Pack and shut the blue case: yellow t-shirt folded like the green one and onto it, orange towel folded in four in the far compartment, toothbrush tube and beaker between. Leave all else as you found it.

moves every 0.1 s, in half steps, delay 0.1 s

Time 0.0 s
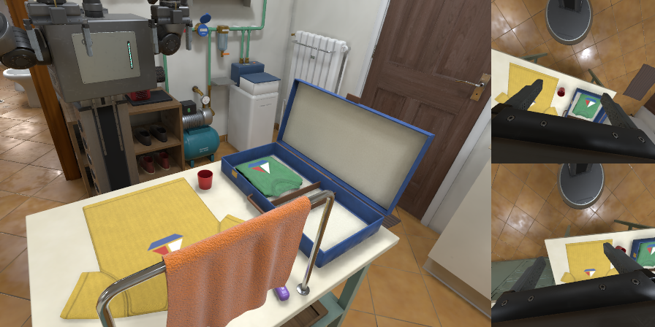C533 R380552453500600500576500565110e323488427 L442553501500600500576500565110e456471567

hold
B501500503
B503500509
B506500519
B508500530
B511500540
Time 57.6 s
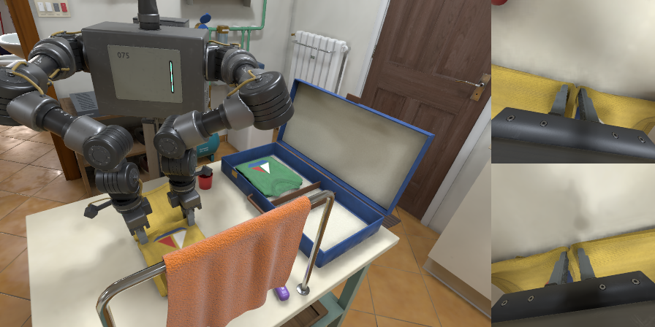C533 R439653387511599508444500583020e377560397 L467654406507600504555500417020e514553399

L502506498500500500497
R500506498500500500497
L502506500500500500497
R500506500502500500497
L502506500500498500497
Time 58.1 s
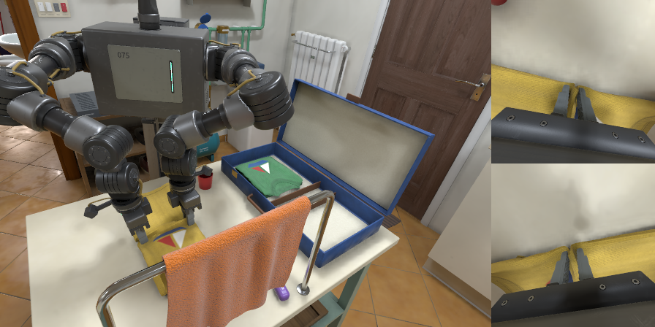C533 R439653387511599507444500583015e377560397 L467654406507600504555500416016e514553399

R500506500500500500497
L502506498500500500497
R500506498500500500497
R500506498502500500497 L502506500500500498497
R500506500502500500497
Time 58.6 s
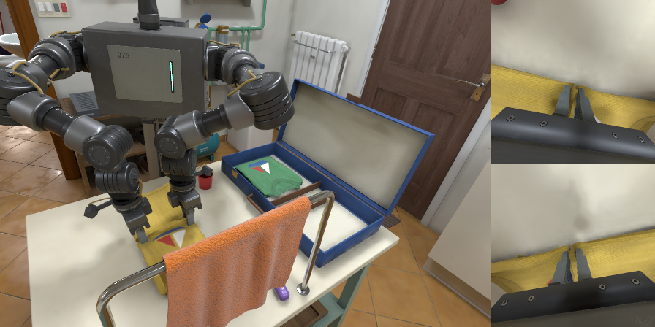C533 R439653387511599508444500583013e377560397 L467653406507600504555499417013e514553399

R500506500500500500497 L502506500502500500497
R500506500500500500497 L502506500502500500500
L502506498500500500497
R500506498500502500497
hold
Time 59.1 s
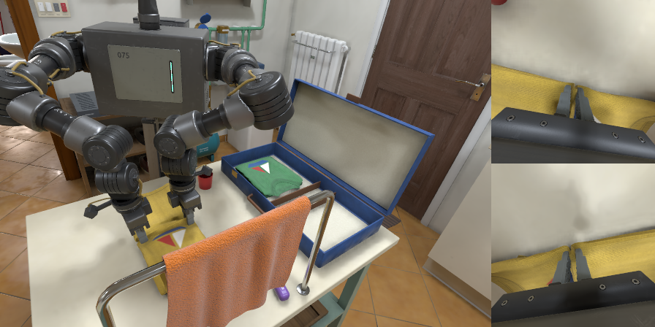C533 R439653387512599507445500583011e377560397 L467653406507600504555499417011e514553399

hold
hold
R500498498500500502496 L502498498502500500496
R500490496 L504490496
R504478494 L506478494
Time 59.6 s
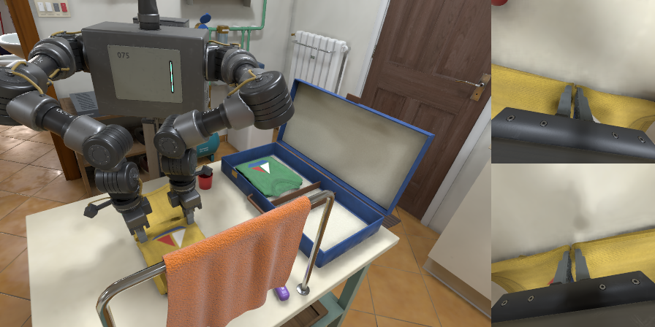C533 R439652387511599507445500583009e377559397 L468653405507600505555500417009e515553399

R505468492 L507468491
R507462491500500500497 L507462491500500500497
R507462491 L509462491
R509462489502500498500 L511464491500500498497
R511464489 L513464489
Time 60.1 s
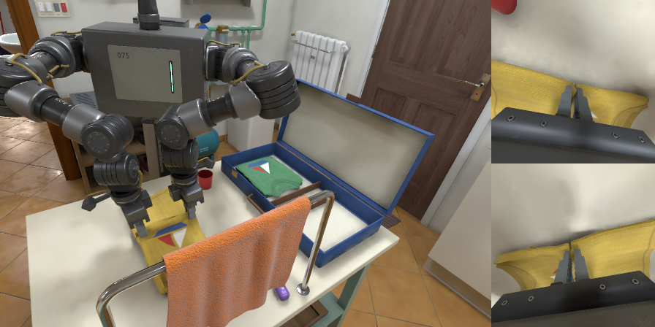C533 R441644384511599508445500583007e378553397 L470644403507600505555500417008e518546400

R511466489 L513464489
R513464489 L513464489
R517464489502500498500 L515466489e515466511
R519466488 L517466489
R517468489502500498500 L517468489502500498500
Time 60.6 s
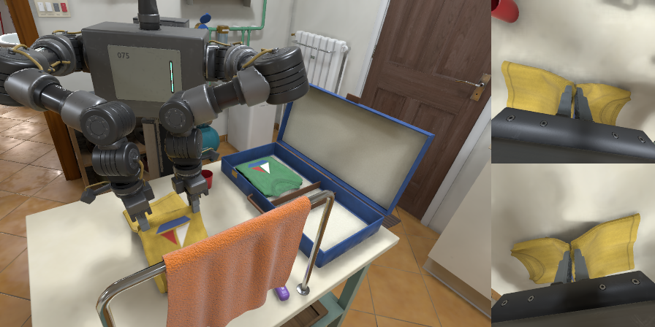C533 R444635381513599509445500583007e381548398 L473635400508600504555499417008e521538403

R517470489 L517470489
R515474489500500498500 L515474489
R513480493 L511480493e505474510
R508490497 L506490498
L502496500500500498500
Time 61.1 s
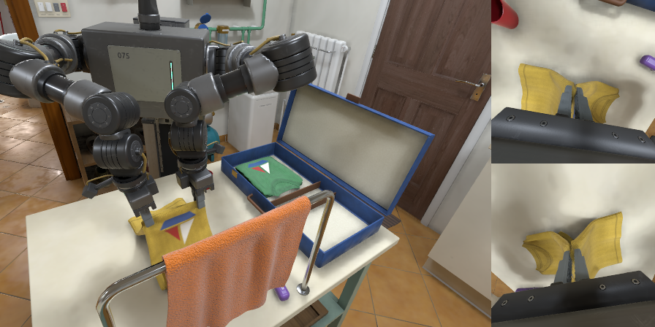C533 R448629379514599509445500583007e385545399 L477630398508599505555500417008e524532405

hold
hold
hold
hold
hold
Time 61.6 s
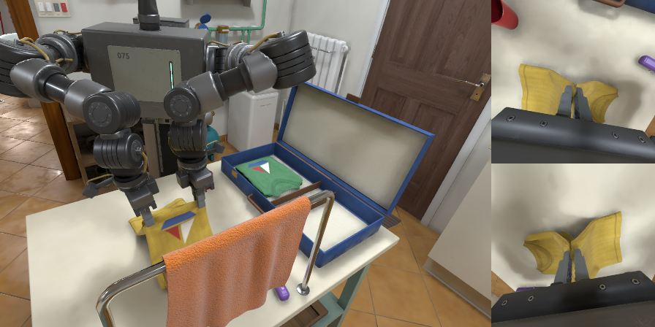C533 R448629379514599509445500583007e385545400 L477630398509599505555499417008e523532405

R498498500 L500496500
R500490500e500486500 L500490500e502488500
R500478500e500474500 L500478500e502476500
R500464500e502462500 L500466500e500466500
R498454500e500458500 L500456502e502458502
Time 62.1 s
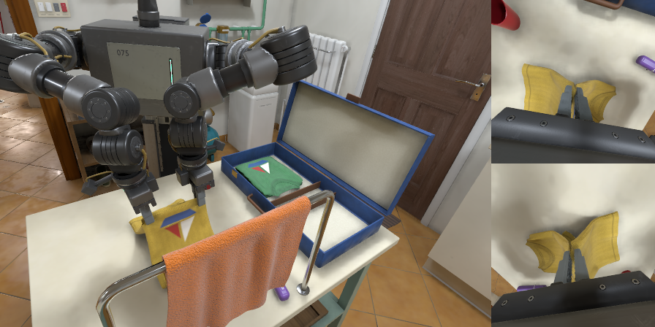C533 R448624379514599509445500583007e385541400 L477625398509599505555499417008e523528405

R500448500e498452500 L500448502e502452504
R500452500e500454500 L500450500e502454502
R500454500e500454500 L500452500e500454500
R500456500502500500500e500454500 L500456500e500456500
R500456500e500456500 L500458500e500456500
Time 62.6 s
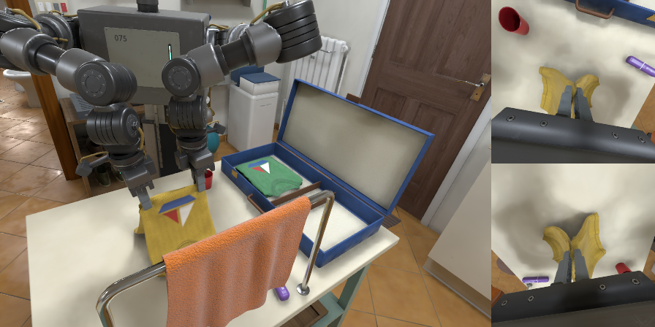C533 R448613379514599509445500583007e385529400 L477614398509599505555499417008e524517406

R500456500e500458500 L498458500e500458500
R500458502e498460500 L498458500e500458500
R500460500e498460500 L500458500e502460500
R498460500e498460500 L500460502e502460500
R500460500e498460500 L500462502e502460500
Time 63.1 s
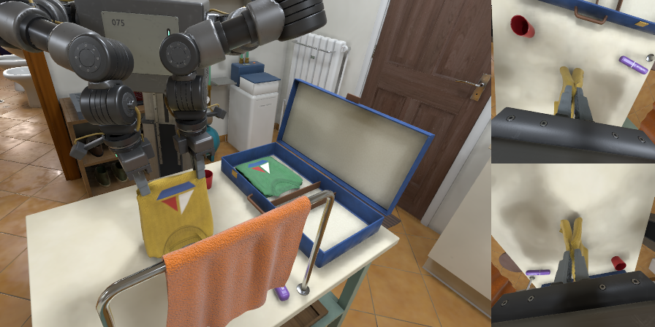C533 R448603379514599510445500583007e385519400 L477603398509599505555499417008e524507406

R500460502e500462500 L500462500e500460500
R500462502e500462500 L500462500e500460500
R500464500e500462500 L500462500e500462500
R500462500e500460500 L500460502e502462500
R500460500e498460500 L500460500e502460500
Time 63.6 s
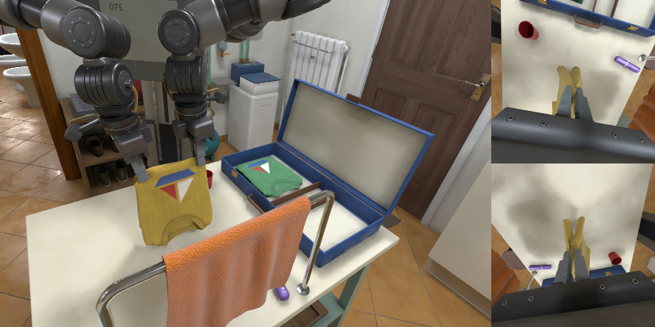C533 R448593379514599510445500583007e385509400 L477593398509599505555499417008e524497406

R498460500e498462498 L500462500e500460500
R498460500e498462498 L500462500e500460500
R500458500e500460500 L498458500e500460500
R500460500e500460500 L498460502e502460500
R500466500e500464500 L500466502e500464498
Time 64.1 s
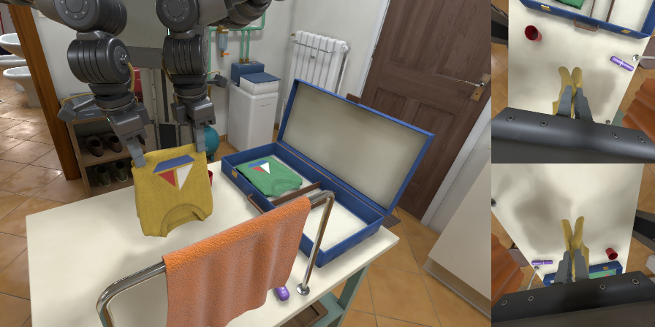C533 R448584379514599510445500583007e385499400 L477584398509599505555499417008e523487406

R500478500e500472498 L500478502e500472496
R500490500 L500490500
hold
hold
hold
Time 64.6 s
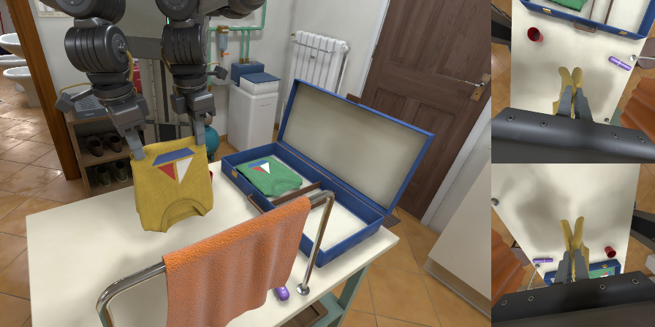C533 R448581379514599510445499583007e385496400 L477581398509599505555499417008e523484405

hold
hold
L500498500
hold
hold
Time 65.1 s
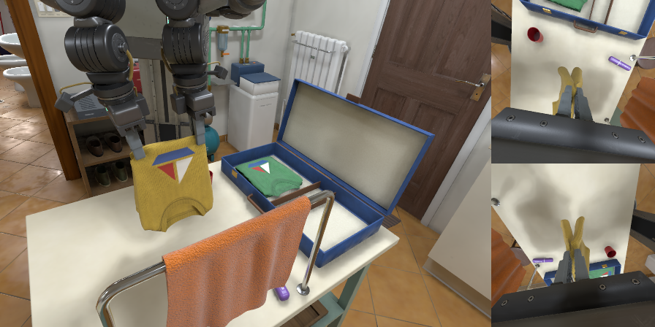C533 R448581379514599510445499583007e385496400 L477581398509599505555499417008e523484405

hold
hold
hold
hold
R506498506 L506498504
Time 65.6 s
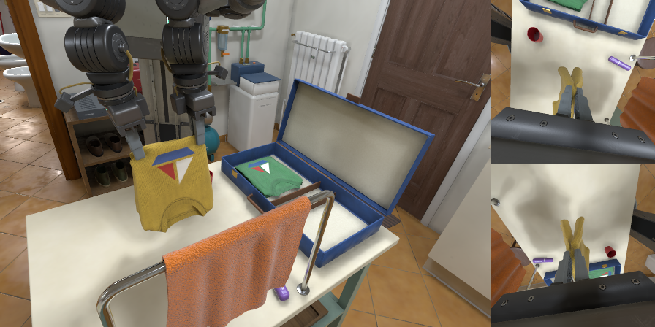C533 R448581379514599510445500583007e385496400 L477581398509599505555499417008e523484405

R513498509 L513498509
R523498514 L523498514
R529500516500500498500 L531498518
R536500519 L536498519502500500500
R534498519 L535498517
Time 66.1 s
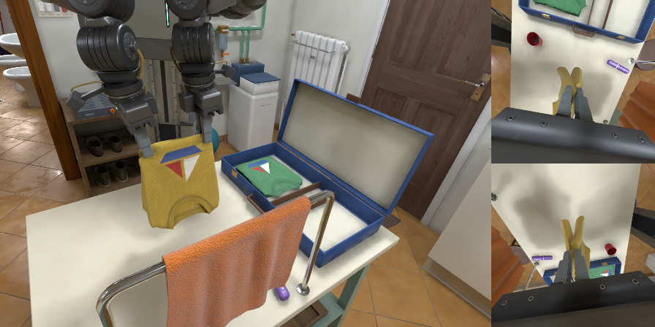C533 R453581382515598510445500583007e389497401 L483581401509599506555500417008e529483407

R533498517 L531498518
R531498518500500498500 L531498518
R532498520 L532498520
R532498520 L534498519502500498500
R527498516 L527498516
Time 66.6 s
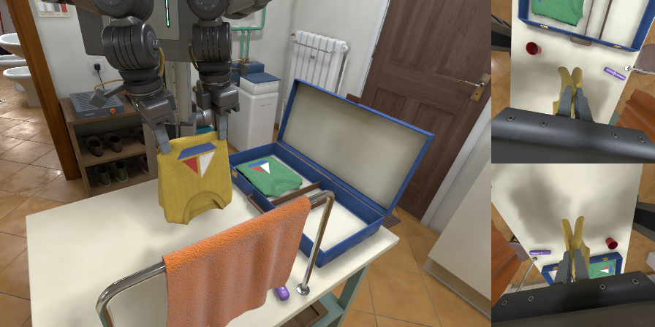C533 R461580387516598510444501583007e395497403 L491580406509599506555500417008e537484411

R521500510 L519498511
L510500505
R502500502502500498500
hold
hold
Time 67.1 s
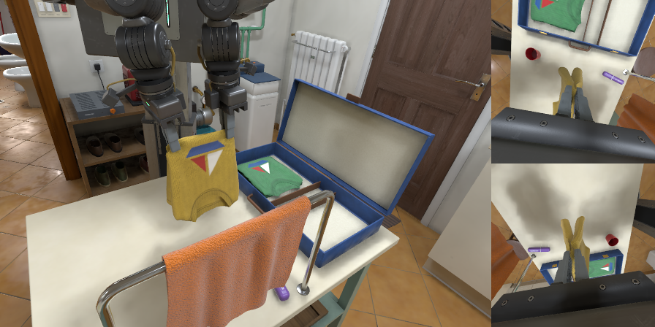C533 R464580388516598510445500583007e397498403 L493580407510599507555500417008e539484413

hold
hold
hold
hold
hold
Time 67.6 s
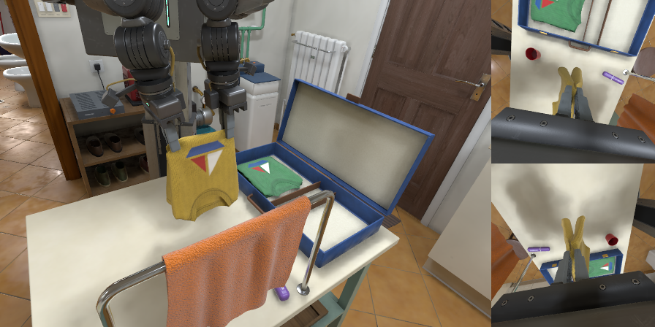C533 R464580388516598510444500583007e397498403 L493580407510599507555500417008e539484413

hold
R496498498500502500500 L498498500 B500500501
L498498500500502500500 B500500503
R496500498 L496498498 B500500505
R496500500 L496500498 B500500506
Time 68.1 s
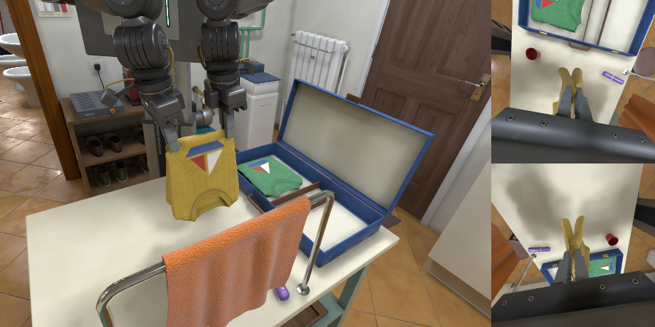C533 R464580388516598510445500583007e397498403 L494580407510599507555500417008e539484413

R494500498 L496500498 B500500507
R492498499500502500500 L494500496500502500500 B500500508
R488500497500504500500 L490500495 B500500510
R486500497 L487500493500504500500 B500500511
R484500495500504500500 L487500493500504500500 B500500512
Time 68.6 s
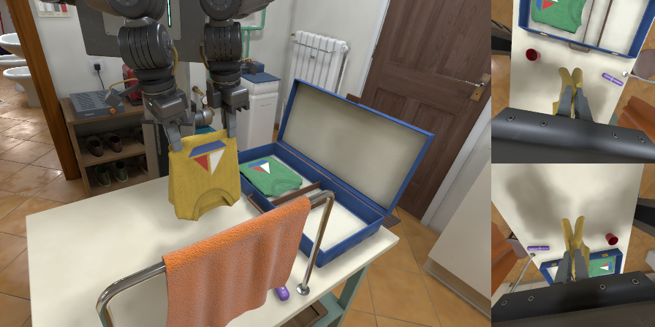C533 R466580389516598511443500582007e398498401 L495580408510599507557500418008e540484415

R484498495500504500500 L485498491500504500500e481494491 B500500513
R479498494500506500500 L483500489500504500500e483490491 B500500514
R477498494 L481500487500506500500 B500500515
R475500492500506500500 L481500487500506500500 B500500516
R475500492500506500500 L479498486498506500500 B500500517
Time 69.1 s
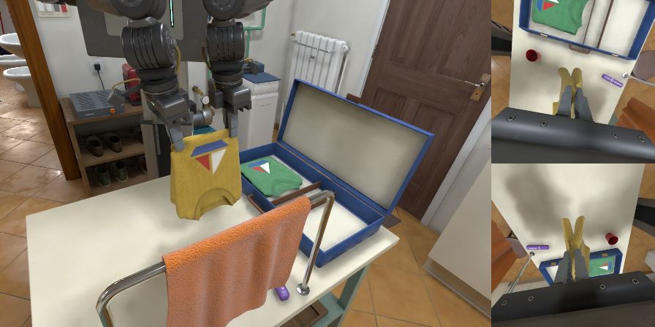C533 R467580389516598511443501582007e398498397 L496580409510599507557500418008e540483419

R473500492500508502500 L479498486498506500500 B500500518
R471500492500506502500 L477500486500508500500 B500500520
R469500492500506500500 L475500484500508500500 B500500520
R467500489500508500500 L473500482500508500500 B500500521
R465498489500508500500 L470498480500508500500 B500500522
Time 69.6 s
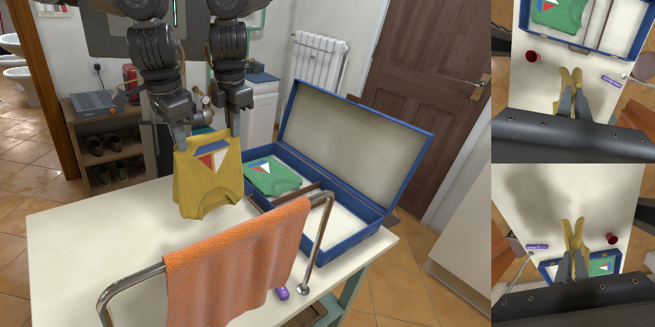C533 R468580389516598511442500581007e398498392 L497580410510599507558500418008e540483423

R465498489500508500500 L470500480500508500500 B500500522
R463500489500508500500 L470500480500508500500 B500500523
R463500489500510500500e461498487 L468500480500508500500 B500500523
R461500489500510500500e459494487 L468498478500510500500 B500500524
R459498487500510500500 L466498479500510500500 B500500525
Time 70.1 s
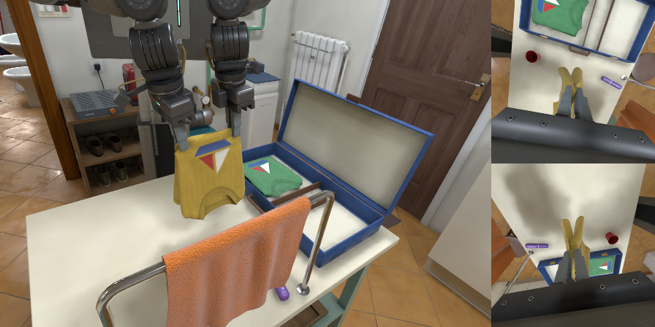C533 R469580390516598511442501581007e399498387 L497580410510599507558500419008e539483427

R459500487500510500500 L464500477500510500500 B500500526
R459500487500510500500 L464500477500510500500 B500500526
R457500487500510500500 L466500477498510500500 B500500525
R455500485502510500500 L464500477498510500500 B500500526
R455500485502510502500 L464500477500510500500 B500500526
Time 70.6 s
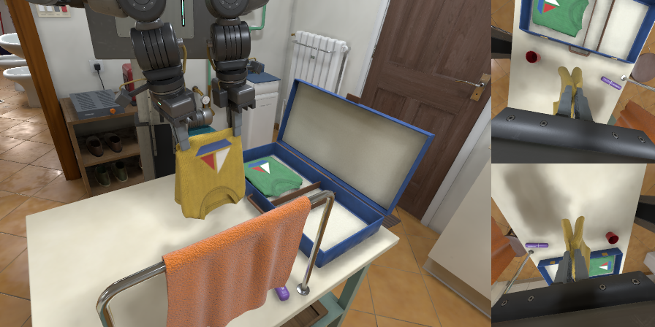C533 R469580390516598511441501581007e399498380 L498580410510599507559500419008e538483433

R457500485500510502500 L462500475500510500500 B500500527
R457498485500510500500 L462498475500510500500e458494481 B500500527
R457498485500510500500 L464498475500510500500 B500500527
R455500485500512500500 L464498475500512500500 B500500526
R453500486500512500500 L462500475500512500500 B500500526
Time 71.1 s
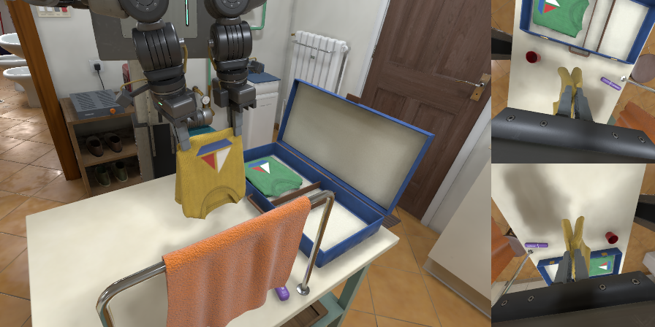C533 R470580390515598511441500581007e400499374 L498580410510599508559500419008e535483438

R453500486500512500500 L460500475500512500500 B500500526
R455498485500510500500 L462500475498510500500 B500500527
R457500485500510500500 L464500475498510500500 B500500526
R457500485500510500500 L464500475500510500500 B500500526
R455500485500510502500e453494490 L462500475500512500500 B500500525
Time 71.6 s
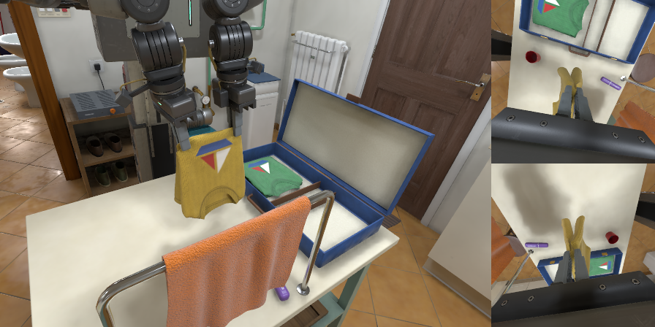C533 R470580390516598511441501581007e401500369 L498580410510599507559500419008e531484443

R455498485500510502500 L464500475500510500500 B500500525
R457498485500510500500 L464498475500510500500 B500500524
R457500487500510500500 L464498477500510500500 B500500524
R459500487500510500500 L466500477498510500500 B500500523
R459500487500510500500 L466500479498510500500e461496485 B500500522
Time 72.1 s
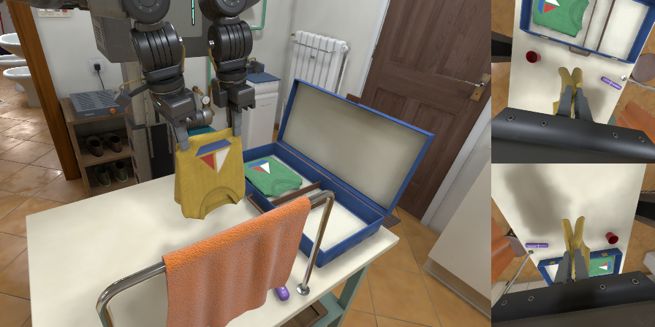C533 R469580390516598511441501581007e402499364 L498580410510599507559500419008e527485447

R461500487500510500500 L468500478500510500500 B500500521
R461500489500510500500 L468498478500510500500 B500500521
R463500489500508500500 L468500478500508500500 B500500520
R465500489500508502500 L470500480500508500500 B500500519
R467500489500508502500 L473500482500508500500 B500500518
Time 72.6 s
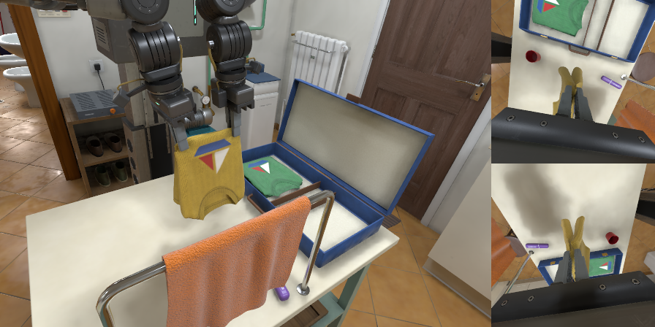C533 R469580390516598510442501581007e403500361 L497580410510599507558500419008e522485450

R467498489500508500500 L475500482500508500500 B500500518
R469498490500508500500 L475500484498508500500 B500500516
R469500492500508500500 L475500484500508500500 B500500515
R469500492500506500500 L475498484500506500500 B500500514
R473500492500506500500 L477498486500506500500 B500500513
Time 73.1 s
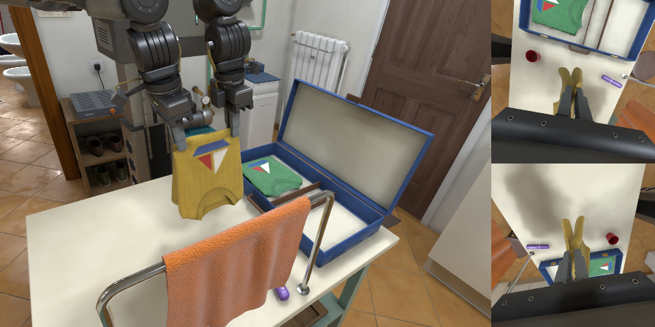C533 R468580389516598510442501582007e403501358 L496580409510599507558501418008e518486453

R475498492500506500500 L479500488498506500500 B500500512
R477500494500506500500 L481500487500506500500 B500500511
R479500494 L485500489500504500500 B500500509
R481500493500504500500e478494498 L485500489500504500500 B500500508
R481500493502504500500 L485500491500504500500 B500500507
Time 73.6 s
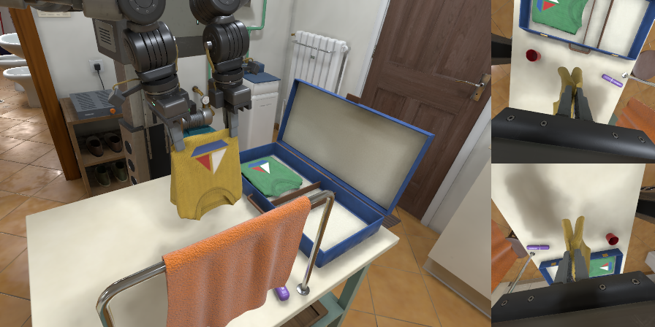C533 R467580389516598510443501582007e402501356 L495580409509599507557500418008e515486454

R486498495500504500500 L487500493500504500500 B500500506
R488498497500504502500 L490498495 B500500504
R490498499 L492498495500502500500 B500500503
R492500499500502500500 L494498494500502500500
R494500498 L496500496
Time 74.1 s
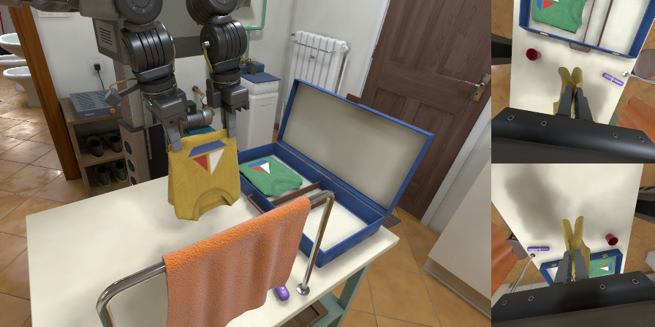C533 R465580389516598510444500583007e401500356 L494580408509599507556501417008e513487454

R494500498500502500500 L496500498500502500500
L496500498
R498498500
hold
hold
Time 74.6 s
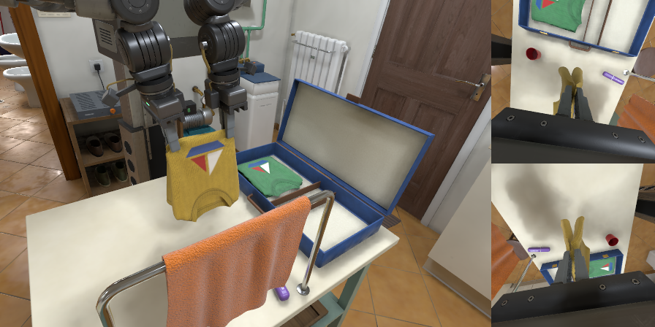C533 R464580388516598510445500583007e400500355 L494580407510599507556501417008e512487454

hold
hold
hold
hold
hold
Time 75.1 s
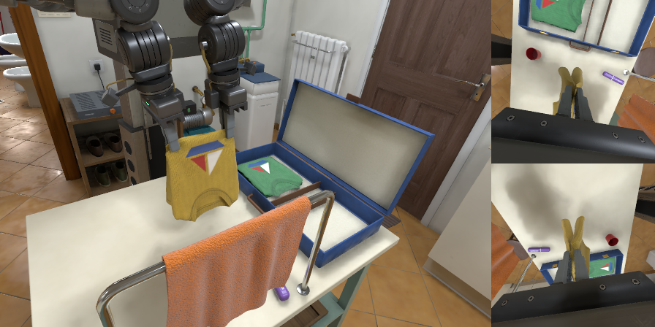C533 R464580388516598510445500583007e400500356 L493580407509599507556501417008e512487454

hold
R510500505 L510500505
R521500508 L521500508
R535500515 L537500515500500498500
R548498518500500498500 L548500518
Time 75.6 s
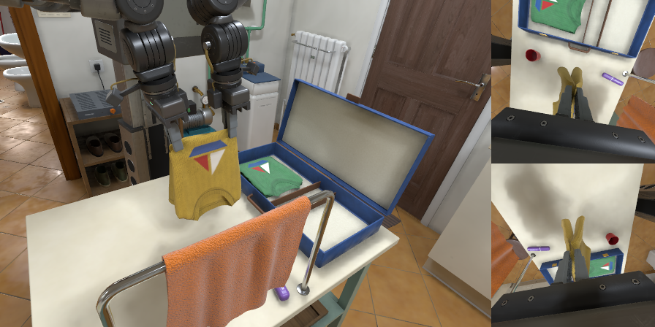C533 R468580389516598510445500583007e404500356 L497580409510599507556500417008e515486455

R554498522 L554498522500500498500
R552500520 L552498522
R550500520500502498500 L552498520500500498500
R550500520 L550500520
R550500520502500496500 L550500520500500496500
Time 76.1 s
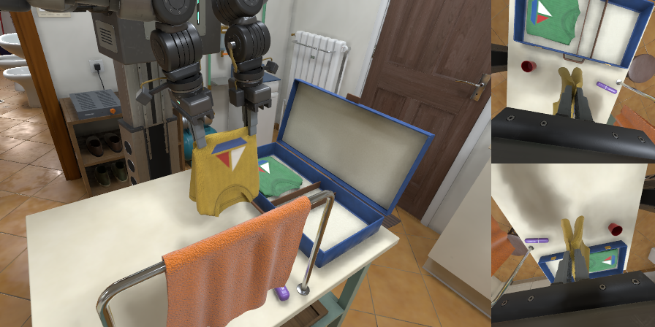C533 R481580395517598510445501584007e417501358 L510580414511599507556499417008e526485460

R552500518 L552500520
R552498520500500496500 L554500520500502496500
R552498520e547494516 L552500520e530490520
R552500520e545492516 L552500522502500496500
R552500518500500496500 L552498522
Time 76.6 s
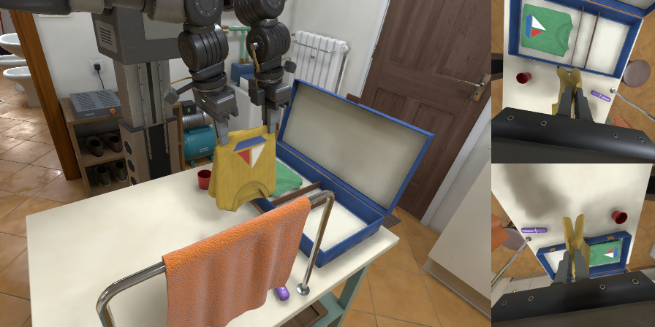C533 R493580399519598510445502583007e429500362 L523580419514599507555498417008e534483465

R550498520 L550498520500500496500
R550498518 L552498518
R552500520500500498500 L552500518500500496500
R552500520500500496500 L552500520
R552500520 L552500520500500496500
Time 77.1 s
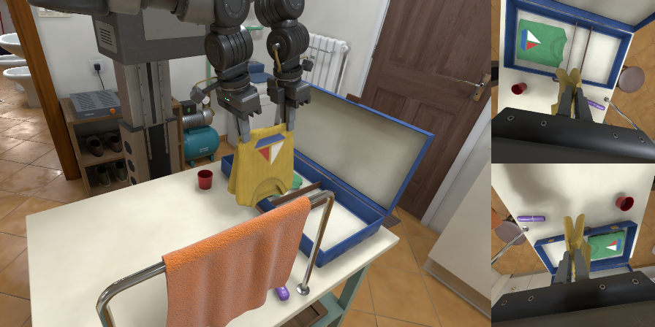C533 R506580404522597510445503583007e440501368 L535580423516598507555496417008e541482470

R550500518500502496500 L552500520500500496500
R550500518 L552500520
R552500518500500496500 L552500520502500496500e520492521
R554500520500500496500 L552500518e518492519
R552500520500500496500 L552500518500500494500
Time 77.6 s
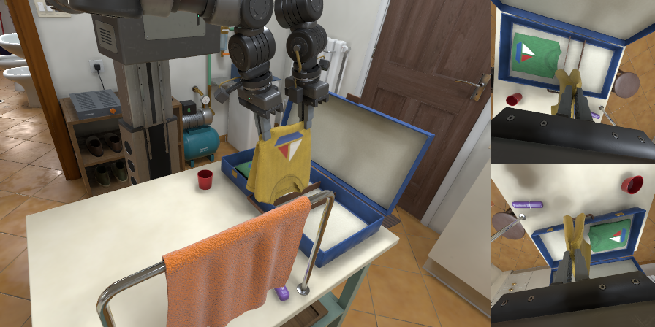C533 R519581409524597510445505584007e450502374 L548580428519598507555495417008e546481475

R550500518500500496500 L552502518
R552502518500500496500 L552502520500502494500
R552502518500500496500 L552502520502500496500
R552502518500502494500 L552502518502500494500
R552502518500502494500 L552504518500500494500
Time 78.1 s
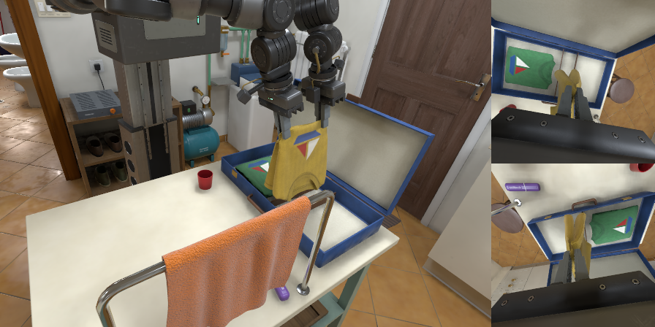C533 R532581413527596510446506584007e459503382 L561581433523597507555493417008e551482480

R550506518500500494500 L550506518500500494500e526516522
R546514518500500494500 L548514518500500494500e526522520
R541522517500500494500 L541522517499500492500
R529526510498500494500 L529526512
R516524503 L516524505500500496500
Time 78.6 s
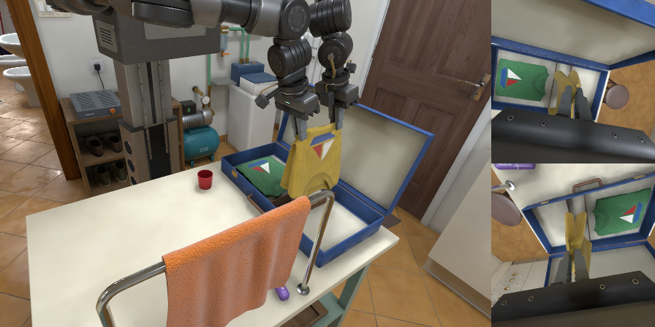C533 R543585418531595510446509584007e466507389 L572585437528596507554490417008e556486484

R504514502500502496500 L506514502
hold
R498498500
hold
hold
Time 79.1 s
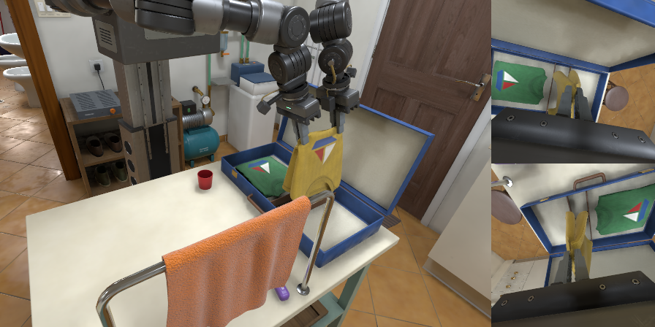C533 R543587418533594509447510584007e466509389 L573587437529596507554490417008e557487484

hold
hold
hold
hold
L500500500
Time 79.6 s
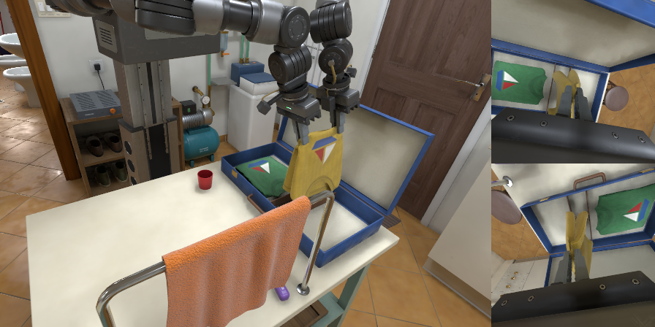C533 R544587418533594509447510584007e466509389 L573587437528596507554490417008e557487484

R500500500
hold
R500506496 L502506496
R501512492 L501512492
R501522488e502506498 L501522490
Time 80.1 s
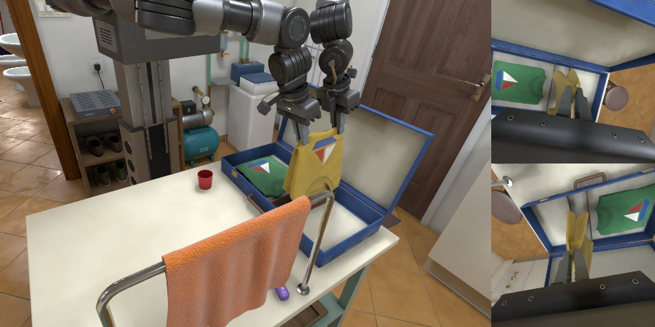C533 R544589417533594509447510584007e466509389 L573589436528596507554490417008e556489483

R501528488 L501528488
R499532492 L499534492e501534492
R498534498 L498534496e508538499
R492534505498500500500 L496532506498502498500
R491532513498500498500 L493530513
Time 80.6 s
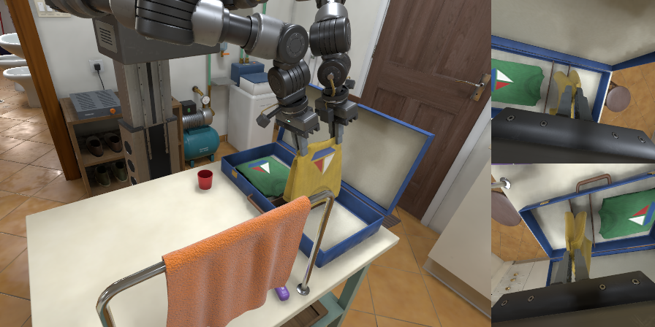C533 R543596415533594509447510584007e466513389 L573596435529596506554489416008e557496481

R487526519498500498500 L487526519498500496500
R484522523498500498500 L484522521498500496500
R482516525498500498500 L482518525
R480514528500500496500 L482514527
R482510527 L482512529500500498500
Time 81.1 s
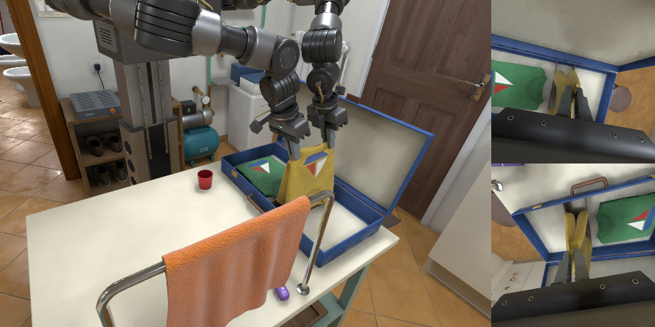C533 R540602421534594508447513584007e465518388 L569601440530595505553487416008e560499484

R480510528500500498500 L482512529
R482510527500500498500 L480512528500500498500
R480514528500500498500 L482512527498500498500
R482516527500502498500 L482514527498500496500
R482516527498502498500 L484516527
